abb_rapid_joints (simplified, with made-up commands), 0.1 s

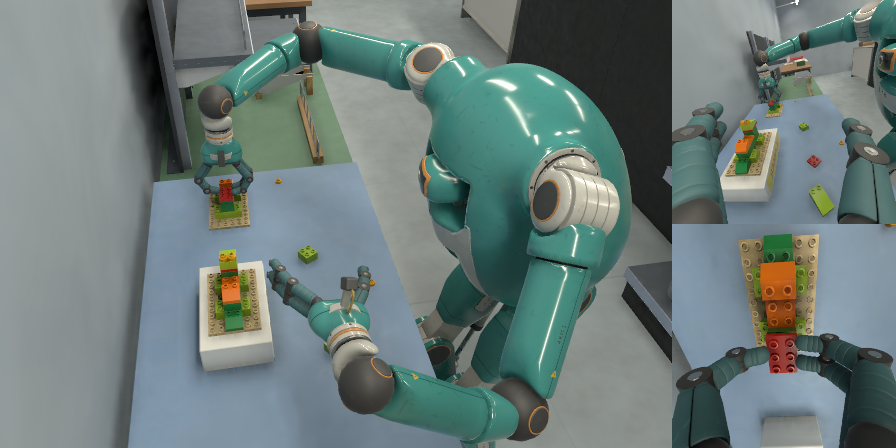R joints 81 77 -63 95 -91 82 46, 520 -342 71, 1 0 -100, -99 16 -1, 25, tips 0 -23 130, 12 19 130, -12 19 131. L joints 41 34 16 103 -62 91 -156, 445 163 244, -5 -100 -7, -97 6 -25, 126, tips 0 75 145, 12 -74 147, -12 -74 147. Torso joints 426. Base. Camera 643 837 907, -25 -74 -63, -95 32 0
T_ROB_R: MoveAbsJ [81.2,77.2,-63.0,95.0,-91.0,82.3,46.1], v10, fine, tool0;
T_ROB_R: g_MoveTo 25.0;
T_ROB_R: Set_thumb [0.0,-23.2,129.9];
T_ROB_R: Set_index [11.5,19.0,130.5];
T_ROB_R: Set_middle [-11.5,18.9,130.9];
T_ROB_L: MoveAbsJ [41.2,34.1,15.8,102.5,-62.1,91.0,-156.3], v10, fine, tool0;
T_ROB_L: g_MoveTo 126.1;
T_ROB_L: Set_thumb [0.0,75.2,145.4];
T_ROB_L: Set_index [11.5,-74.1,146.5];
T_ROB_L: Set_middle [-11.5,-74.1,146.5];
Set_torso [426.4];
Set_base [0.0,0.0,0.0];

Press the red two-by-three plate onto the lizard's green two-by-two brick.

T_ROB_R: MoveAbsJ [80.6,76.7,-63.3,94.6,-91.5,81.6,46.0], v50, fine, tool0;
T_ROB_R: g_MoveTo 10.0;
T_ROB_R: Set_thumb [0.0,-18.0,127.7];
T_ROB_R: Set_index [11.5,14.0,127.8];
T_ROB_R: Set_middle [-11.5,14.3,129.4];
T_ROB_L: MoveAbsJ [41.3,34.1,15.7,102.4,-62.2,91.0,-156.3], v10, fine, tool0;
